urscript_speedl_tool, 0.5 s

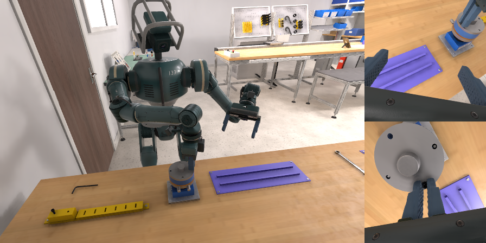R 16 474 517, 0 100 0, 20 0 98, 8. L 213 410 639, -41 58 -71, -86 1 51, 110. Base. Camera 604, -2 48 87, 100 4 0

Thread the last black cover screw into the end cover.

speedl(in_tool([0.001, 0.001, -0.001, 0.00, 0.00, -0.18]), a=5) # right
rq_move(201) # right
speedl(in_tool([0.000, 0.000, 0.000, 0.00, 0.00, 0.00]), a=5) # left
rq_move(1) # left
set_base([0.000, 0.000, 0.000])
